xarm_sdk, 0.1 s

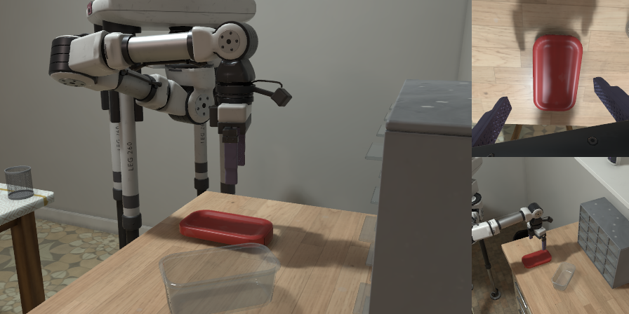R 672 -44 1043, 1 0 -100, 87 -49 1, 110. Camera 1378 -335 1265, -89 37 -26, 38 92 0
arm.set_servo_cartesian([672.3, -44.1, 1042.8, 179.6, -0.2, 60.5])
arm.set_gripper_position(850)

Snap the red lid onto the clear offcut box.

arm.set_servo_cartesian([673.8, -51.2, 1021.8, 179.6, -0.2, 51.0])
